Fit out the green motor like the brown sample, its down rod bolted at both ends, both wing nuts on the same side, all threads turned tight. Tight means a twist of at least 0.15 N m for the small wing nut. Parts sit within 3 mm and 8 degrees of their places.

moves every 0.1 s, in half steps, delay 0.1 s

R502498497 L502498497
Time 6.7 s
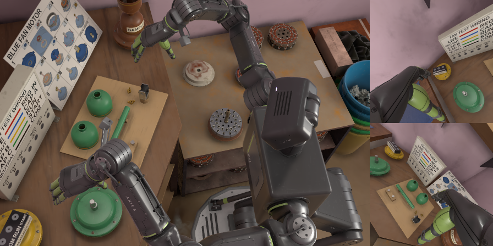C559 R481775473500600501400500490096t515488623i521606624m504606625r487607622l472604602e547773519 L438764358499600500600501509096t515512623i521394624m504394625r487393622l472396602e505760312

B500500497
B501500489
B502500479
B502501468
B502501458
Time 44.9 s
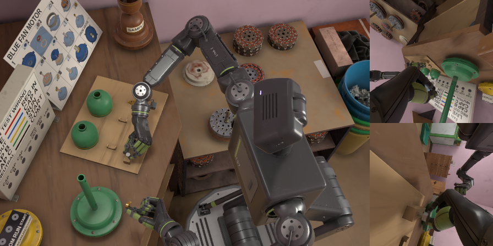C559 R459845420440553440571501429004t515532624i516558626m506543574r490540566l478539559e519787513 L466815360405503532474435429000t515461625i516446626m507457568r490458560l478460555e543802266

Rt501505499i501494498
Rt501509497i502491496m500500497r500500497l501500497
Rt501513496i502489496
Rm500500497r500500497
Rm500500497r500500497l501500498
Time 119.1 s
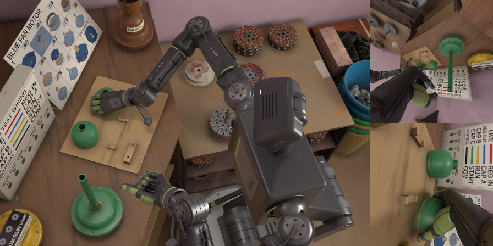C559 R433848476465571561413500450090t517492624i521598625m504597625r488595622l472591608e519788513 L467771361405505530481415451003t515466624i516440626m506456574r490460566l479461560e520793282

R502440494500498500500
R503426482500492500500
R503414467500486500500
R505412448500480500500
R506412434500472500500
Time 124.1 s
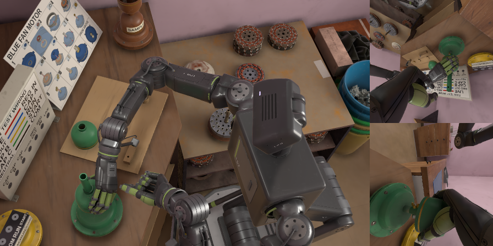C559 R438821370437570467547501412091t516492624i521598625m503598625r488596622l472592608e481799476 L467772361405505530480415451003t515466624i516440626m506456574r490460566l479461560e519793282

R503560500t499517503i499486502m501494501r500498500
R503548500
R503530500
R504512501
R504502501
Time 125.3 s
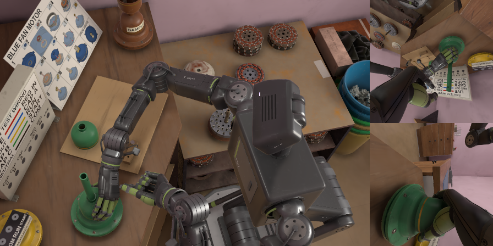C559 R438834370436570467547501412091t515492624i521598625m504598626r488596622l472592608e483805476 L467771361405504530481415450003t515466624i516440626m506456574r490460566l479461560e519793282

R503506500
R503506500
R503506500
R503498500
hold
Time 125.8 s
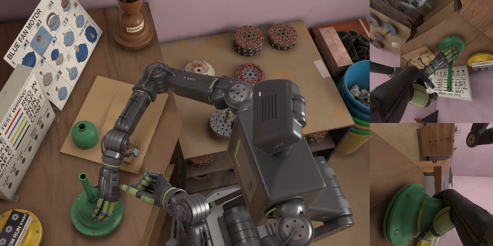C559 R438835370436569466547501412091t514492624i520598625m504598626r488596622l472592608e483806476 L467771361405504530481415450003t515466624i516440626m506456574r490460566l479461560e519793282

hold
hold
hold
hold
Rt501514503i500488502m500494500l501498501
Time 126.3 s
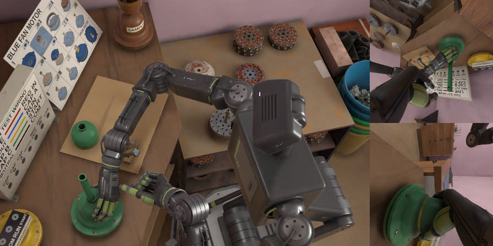C559 R438835370436570467547501412091t515492624i520598625m504598626r488596622l472592608e483806476 L467771361405505530481415450003t515466624i516440626m506456574r490460566l479461560e519793282

Rt500506501i500495501m500498500r500499500l500500501
R502498501t500499500i500501500m500501500r500501500l500501500
Rt500498500i500503500m500503500r500503500l500503499
Rt500497499i500504500m500505500r500505500l500504498
Rt500491495i500514494m500514495r500515497l499516491
R503498500t500488493i500512495r500515496l498521486
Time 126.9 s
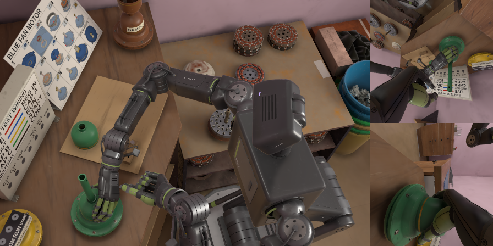C559 R438835370436570467547501412096t514487622i520603625m503603626r487601622l472595607e483806476 L467771361405504530481415450003t515466624i516440626m506456574r490460566l479461560e519793282

Rt501490494i500508496m501508497l500517489
Rt500499499r500503498l500507495
Rt500503502i501499500l500501499
Rt500503501l500499501
Rt500502500l500499501
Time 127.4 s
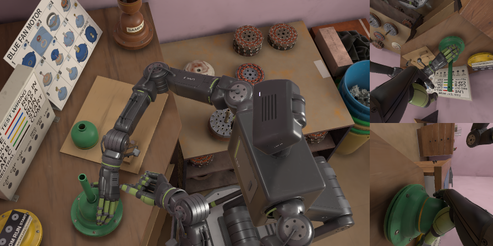C559 R438835370436570467547501412096t515480619i521613620m504614622r487614617l472612597e483806476 L467771361405504530481415450003t515466624i516440626m506456574r490460566l479461560e519793282

Rt500501500
R503496500
R506496502
R514490505
R521482509
R531472516
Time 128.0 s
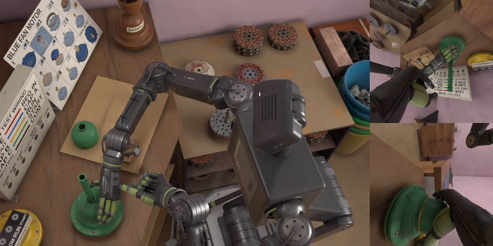C559 R439834371436570467547501412096t515481619i521612620m504614622r487614617l472611598e484805478 L467771361405504530481415450003t515466624i516440626m506456574r490460566l479461560e519793282

R541464522498502499500
R541456532495504496500
R537450541490508490500
R522446550483516482500
R506446558477522474500
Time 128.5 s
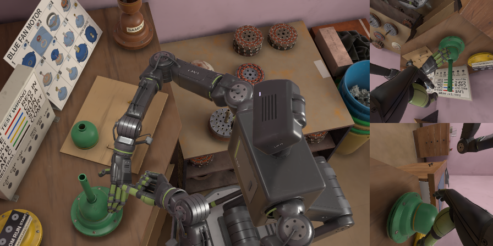C559 R449823380438571466542493410096t515481619i521612620m504614622r487614617l472611598e490800489 L467771361405504530481415450003t515466624i516440626m506456574r490460566l479461560e519793282

R490444568469528465500
R475444574463532459500
R466442580462536455500
R465442581460538454500
R465448581459538455500
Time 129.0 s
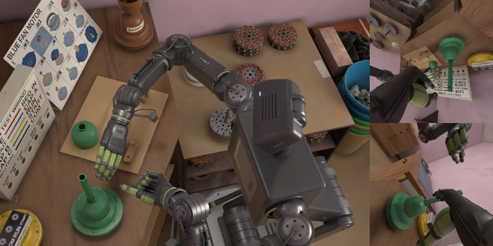C559 R444808399455579458505455411096t515481619i521613620m504614622r487614617l472611598e505795504 L467771361405504530481415450003t515466624i516440626m506456574r490460566l479461560e519793282

R466458580460538454500
R467474575461538452500
R467490575463538453500
R468508574466538453500
R470526571465536450500
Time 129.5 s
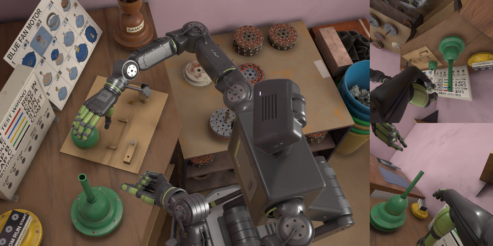C559 R435801421473576441450436441096t515481619i521613620m504614622r487614617l472611598e517790512 L467771361405505530481415451003t515466624i516440626m506456574r490460566l479461560e519793282

R471538566465536450500
R470542568468536450500
R472546569468536450500
R476546567467534451500
R475548564468534453500
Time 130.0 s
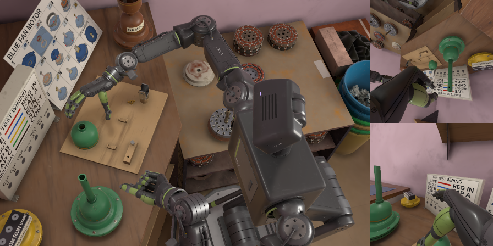C559 R426812439485564425410460484096t515481619i521613620m504614622r487614617l472611598e523788515 L467771361405505530481415450003t515466624i516440626m506456574r490460566l479461560e519793282

R476548557472532455500
R481550544477526462500
R485554532480522470500
R489550517486516479500
R494542505493508487500
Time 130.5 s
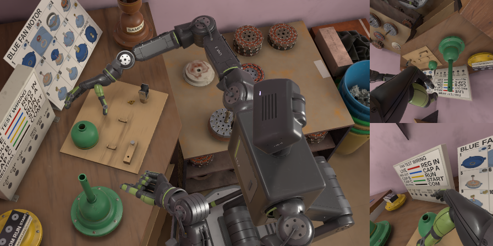C559 R420826452486550414401495514096t515481619i521612620m504614622r487614617l472611598e522790514 L467771361405505530481415451003t515466624i516440626m506456574r490460566l479461560e519793282

R497532498496504495500
R501522493
R501510496
hold
hold
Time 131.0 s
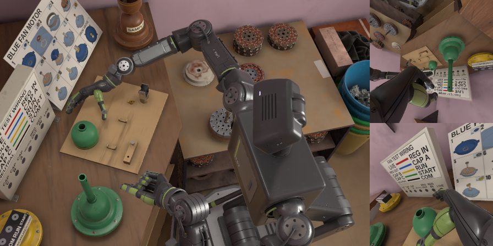C559 R419833451485548413401500517096t515481619i521612620m504614622r487614617l472611598e520793513 L467771361405505530481415450003t515466624i516440626m506456574r490460566l479461560e519793282

hold
R502500494e496494499
R501506488
R498514480
R496524472503500500500
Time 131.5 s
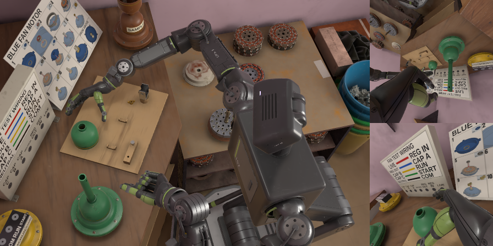C559 R419835449485548413401500517096t515481619i521612620m504614622r487614617l472611598e519793512 L467771361405504530481415450003t515466624i516440626m506456574r490460566l479461560e519793282

R496528469
R496528469
R496528472
R496524472
R497518478
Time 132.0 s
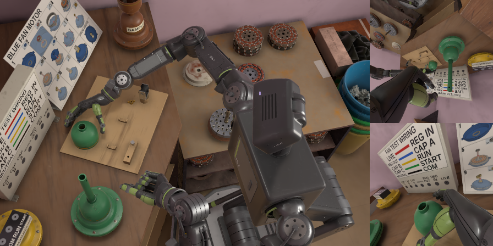C559 R417843441485549414401500517096t515481619i521612620m504614622r487614617l472611598e514798509 L467771361405505530481415451003t515466624i516440626m506456574r490460566l479461560e519793282

R498510486501500498500
R501504493
hold
hold
R503496500
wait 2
